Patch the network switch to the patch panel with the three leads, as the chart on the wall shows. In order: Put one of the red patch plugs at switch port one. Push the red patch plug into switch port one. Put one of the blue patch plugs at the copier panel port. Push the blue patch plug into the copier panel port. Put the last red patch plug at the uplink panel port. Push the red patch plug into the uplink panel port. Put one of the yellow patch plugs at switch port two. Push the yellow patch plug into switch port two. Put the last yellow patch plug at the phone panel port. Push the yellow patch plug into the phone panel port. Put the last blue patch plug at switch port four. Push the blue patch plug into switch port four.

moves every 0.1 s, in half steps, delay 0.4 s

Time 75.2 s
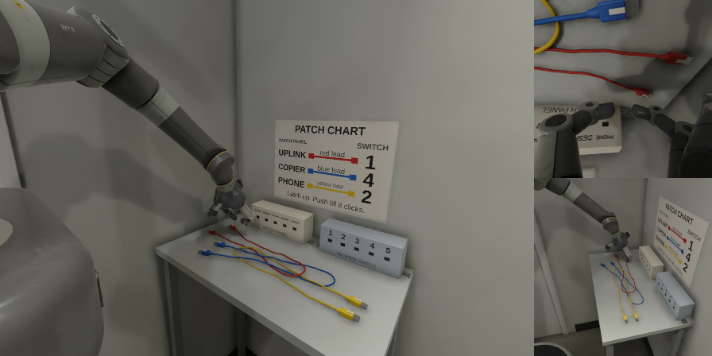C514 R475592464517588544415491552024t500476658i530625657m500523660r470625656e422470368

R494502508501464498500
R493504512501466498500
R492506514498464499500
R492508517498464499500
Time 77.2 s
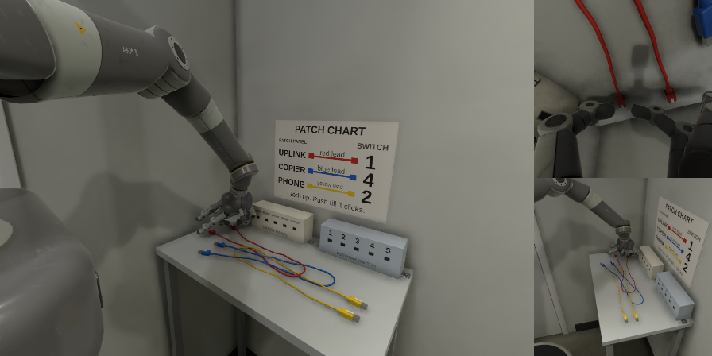C514 R469599471481588543406496467024t500476658i530625657m500523660r470625656e449476372

hold
R500500500t500504500m500496500
Rt500505500m500495500
Rm500495500
Rt500504500m500495500
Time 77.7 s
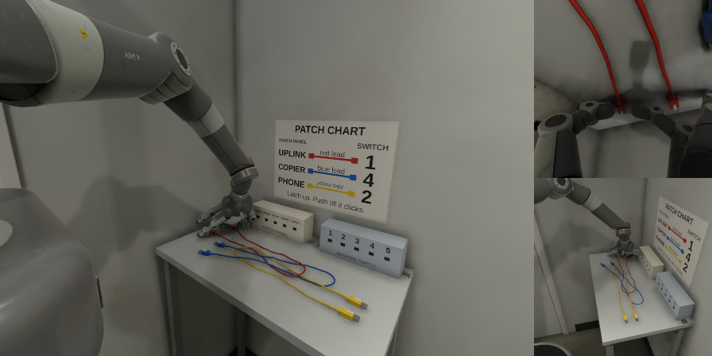C514 R469601471481588543406496466024t500476658i530625657m500523660r470625656e450478372

Rt500503500m500495500
Rt500503500m500495500
R500500500t500504500m500495500
Rt500501499m500499500
Rt500502498i500498502m500495497r500497502
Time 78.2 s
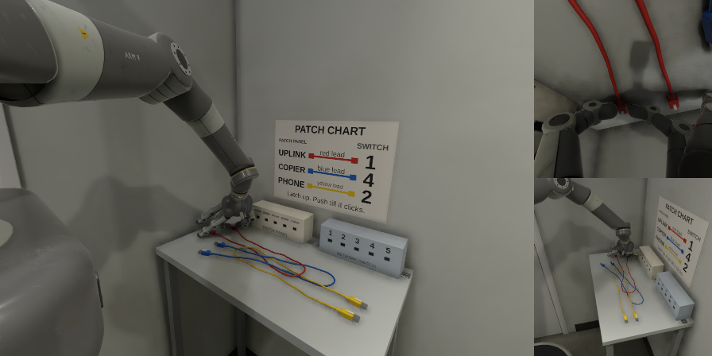C514 R469601471481588543406496466014t500480658i530625657m500517660r470625656e450478372

Rt500506495i500493506m500489493r500493506
Rt500509494m500485491r500493506
Ri500492506r500492506
Rt500510495i500492506m500485492r500492506
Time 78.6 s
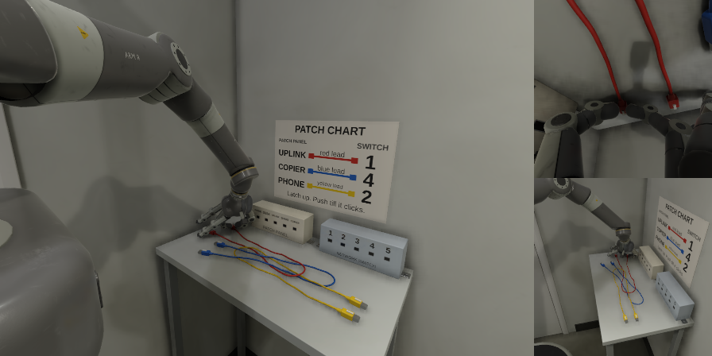C514 R469601471481588543406496466009t500482659i530625657m500514661r470625656e450478372

Ri500492506r500492506
Ri500492506r500492505
Ri500492506r500492505
R502500501r500492505
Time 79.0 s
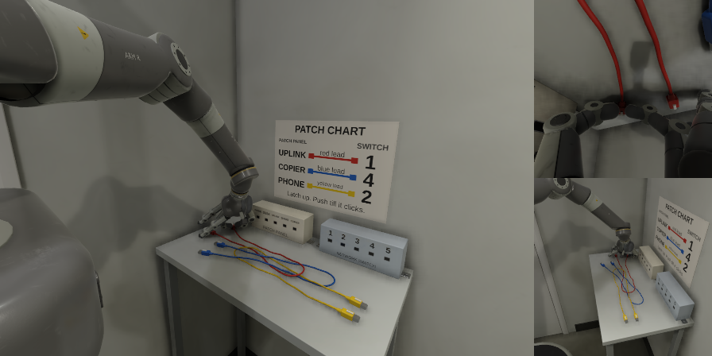C514 R468601471481588543406496466007t500482658i530620661m500513659r470618663e450478372

R503484500t500510494i500492506r500492505
R505464496501502498500r500492504
R513446490501506498500i500492505r500493503
R523438480501512498500i500492505r500495502
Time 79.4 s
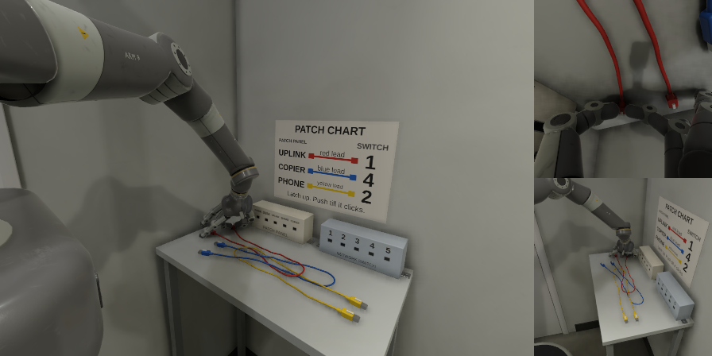C514 R468601471480588543406495466007t500482658i530617663m500513660r470608669e450478372

R540442465500520500500i500493504r500496502
R557456450498526499500i500494503
R568474442498526499500e517444478
R572490437500524500500i500496502m500486492
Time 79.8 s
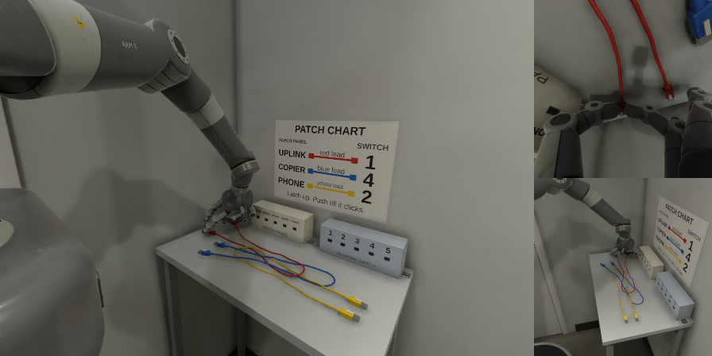C514 R470594470482588544405496468007t500482658i530609669m500513660r470598675e449471371

R576498435499524502500i500496502
R575500437497524500500
R572500437498522499500
R575500437498522499500
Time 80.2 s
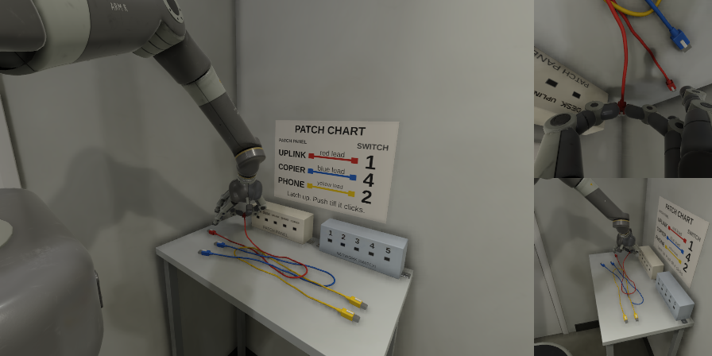C514 R482584460491588546401497486007t500482658i530600674m500513660r470594676e450457366

R576500435498524499500
R575500437500524500500i500498500
R572500437500522500500
R573500435498522499500
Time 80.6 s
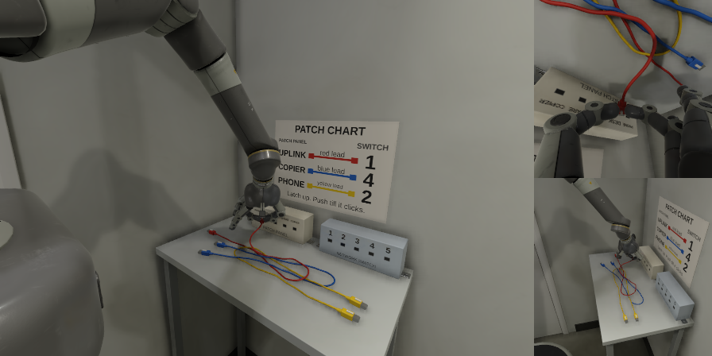C514 R499584446499588547400497504007t500482658i530597676m500513660r470594677e457450362

R575500437498524499500
R574502438500524500500
R569508440500524500500e523502493
R562514447498522499500
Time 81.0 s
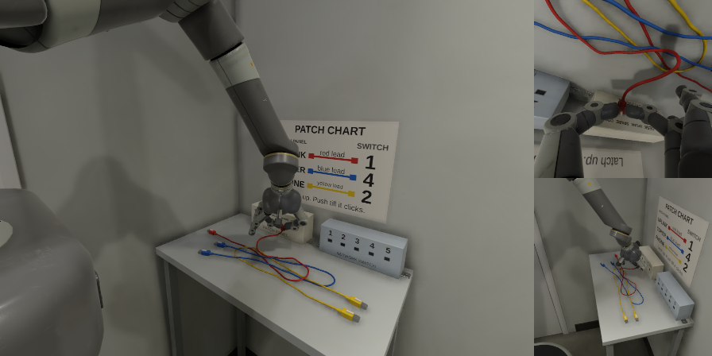C514 R516584432508588546403497522007t500482658i530595676m500513660r470594677e465446358

R546520467498518499500
R534520486500514500500
R526520500
R518516509
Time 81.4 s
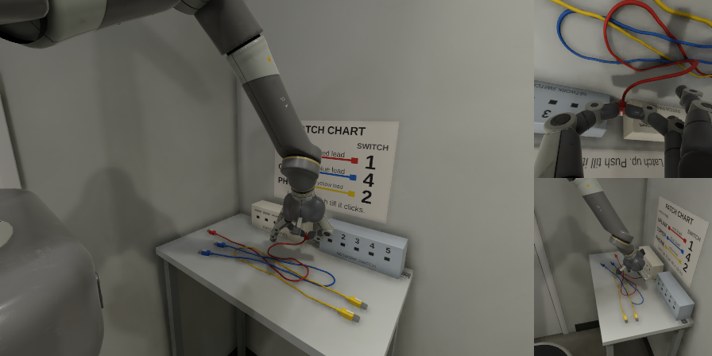C514 R533585418516588544408497540007t500482658i530595676m500513660r470594677e472445356

R509510507
Rm500484492
R498500499
hold
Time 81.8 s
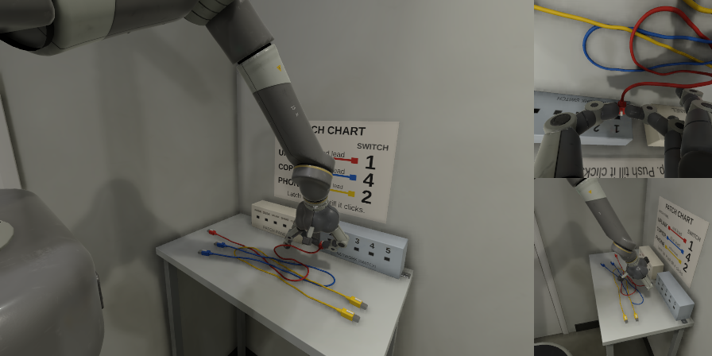C514 R541589414520589542413497549007t500482658i530595676m500513660r470594677e476449356

R499500502498500499500t500513493m500482489r500501500
R502500507496502492500t500514492m500479487
R507498513494506488500
R509498517496504492500t500515491r500499500
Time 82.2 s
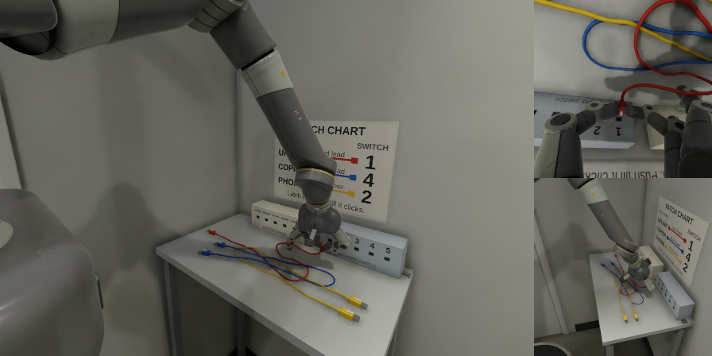C514 R543590415521588542413497549007t500482659i530595676m500512660r470594677e477450357

R514500518498502496500
R515500514
R509500512
R504500508
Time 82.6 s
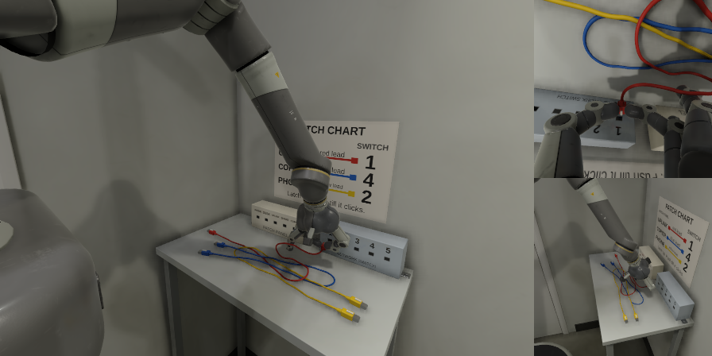C514 R543590416526588539414502551007t500482659i530595676m500512660r470595676e474451358

R504500505
R505498504500500497500
R505498506
R505498509500500497500
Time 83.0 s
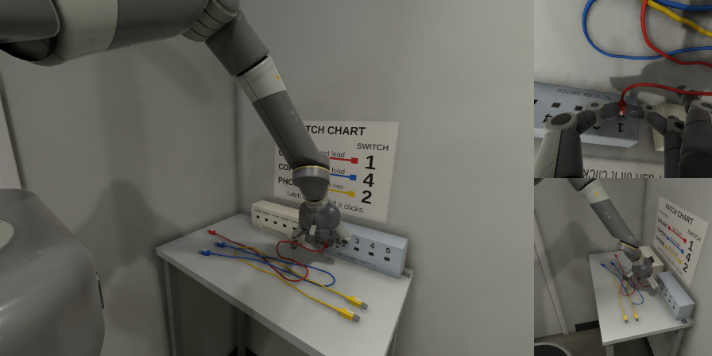C514 R546590419527588538414504552007t500482659i530595676m500512661r470594677e474453360

hold
R507498511503500502500
R509500512505500506500
R507500513
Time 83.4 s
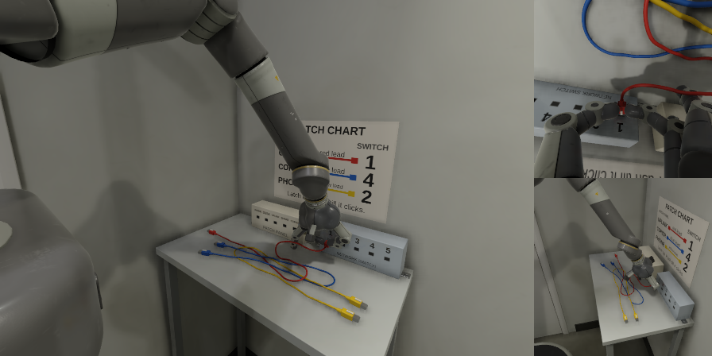C514 R546591420528588538414506551007t500482659i530595676m500512660r470594676e473454360

R506500515498500499500
hold
hold
hold
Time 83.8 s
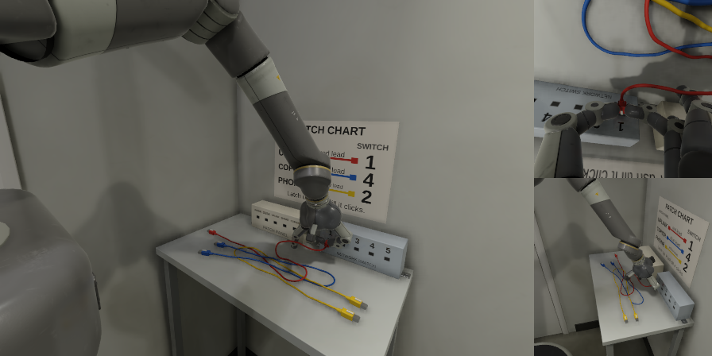C514 R547590420527588539414503551007t500482659i530595676m500512660r470594676e474454360

hold
hold
R497500498501498498500
R492500491
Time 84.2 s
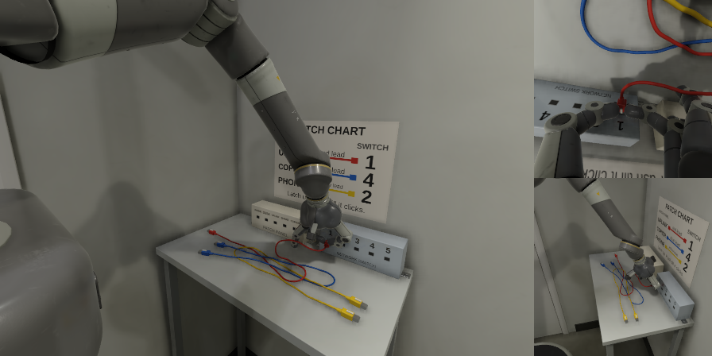C514 R547590421527589538414504551007t500482659i530595676m500512660r470594676e473455360

R493500489498498499500
hold
R500500500500500500500
hold
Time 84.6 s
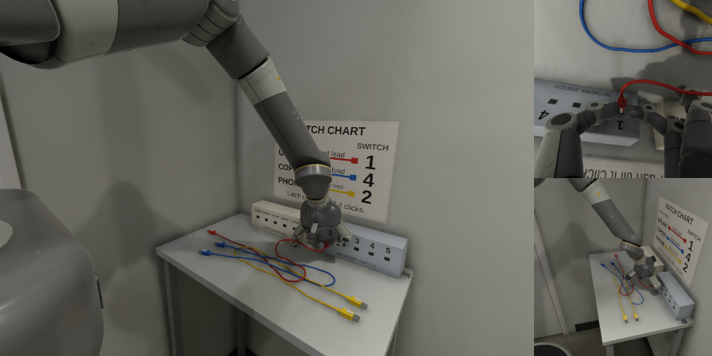C514 R547590421527588538414505551006t500482660i530595676m500512660r470594676e474454360

hold
R500500500495502491500
R499500502491504485500
R498500503493504489500
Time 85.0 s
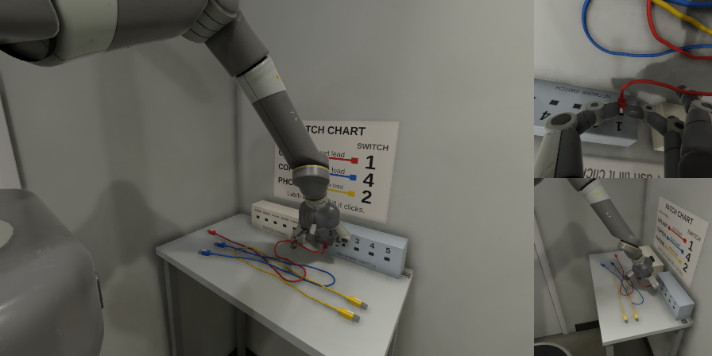C514 R546590420528588538414505550006t500482660i530595676m500512660r470594676e474453360

R502498504
R506500502
R505502504
R504500505
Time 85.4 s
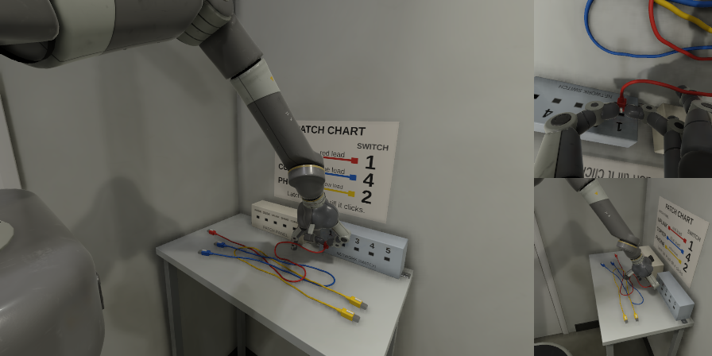C514 R546590420533588535415512551006t500482660i530595676m500512660r470594676e469454361

R504498505
R505500504501498498500
R505500504500498497500
R506498505498498499500
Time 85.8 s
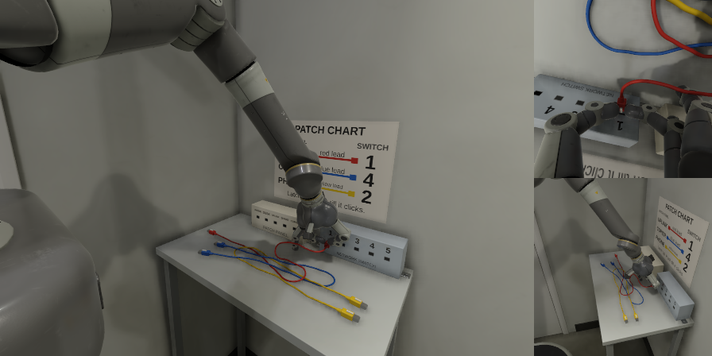C514 R547590421535588533416514552006t500482660i530595676m500512660r470594676e467456363

R505500506
R505500506502498501500
R507500508504498505500
R507498508
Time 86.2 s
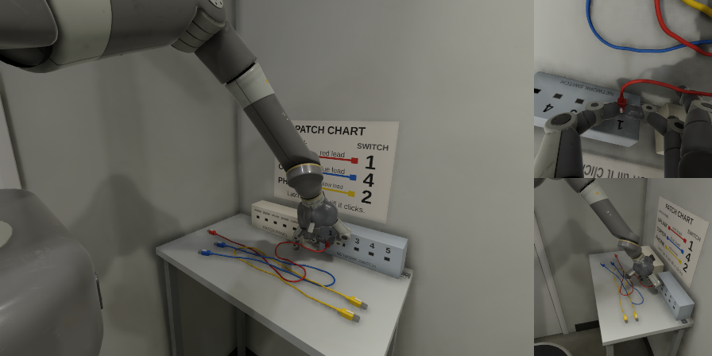C514 R548590422535587534415515551006t500482660i530595676m500512660r470594676e467457363

R505498509500500497500
hold
hold
hold
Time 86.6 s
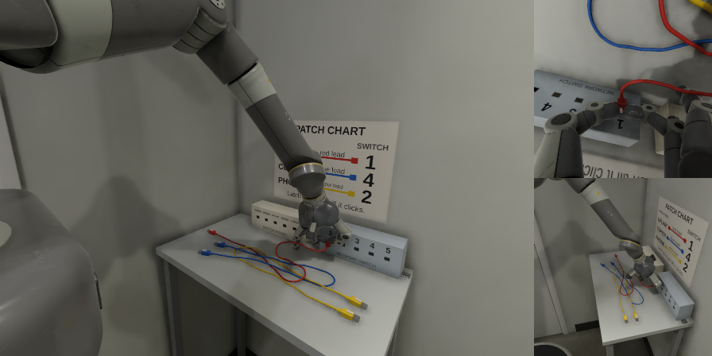C514 R548590422533588535414513550006t500482660i530595676m500512660r470594676e469457363

R504500505t500514491i500503499m500481489r500503499
R502500504t500507495i500514493m500491494r500510495
R500500503t500499497i500518490m500503499r500518490
R499500502502502501500t500496498i500522486m500507500r500519489
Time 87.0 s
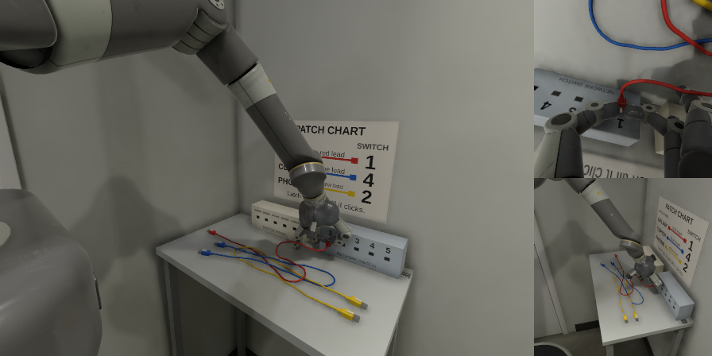C514 R548590423534588534414514549006t500482660i530595676m500512660r470595676e468457363

R493502492504502508500i500518487m500508501r500517489
R491506483508504516500r500515489
R493510479513504525500i500507495
R494514482515504532500m500501500
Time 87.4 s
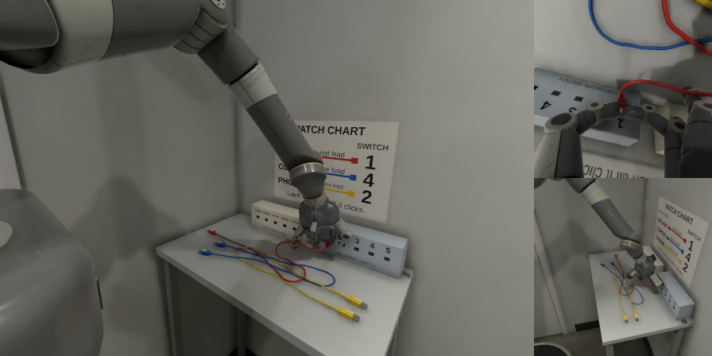C514 R548590423534588535414514549007t500482659i530606671m500512659r470603672e469457363

R496512489512502530500
R496506495510502523500m500499500
R497502498506500512500
hold
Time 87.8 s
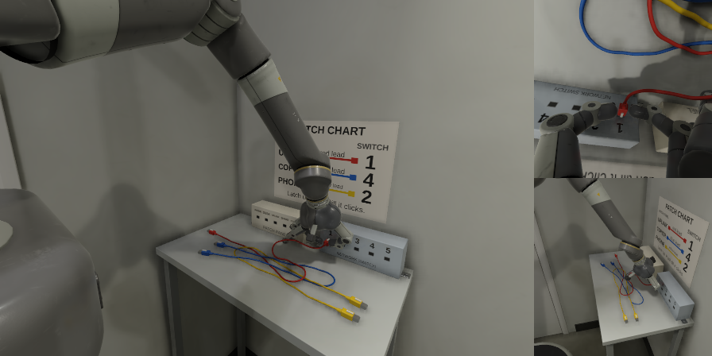C514 R547592420525589539414501552018t500479658i530624658m500520660r470622659e476454359

R500502500502500501500
hold
hold
R497498500500506500500t500504500m500496500
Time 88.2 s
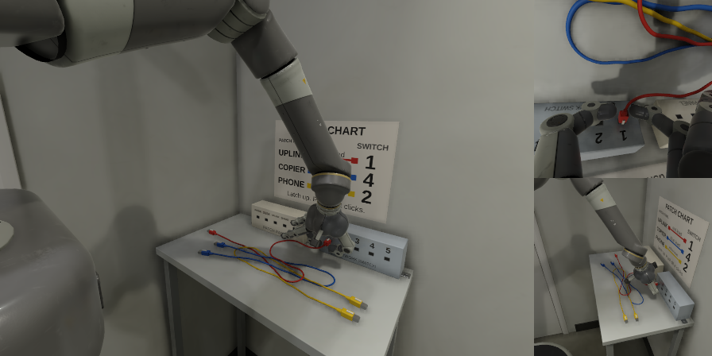C514 R546593419511589545417483553018t500478658i530624658m500519660r470623659e486455355

R493500502500510500500t500505500m500495500
R495500504500508500500m500495500
R498500503t500504500
R502498504t500499500m500498499r500502498
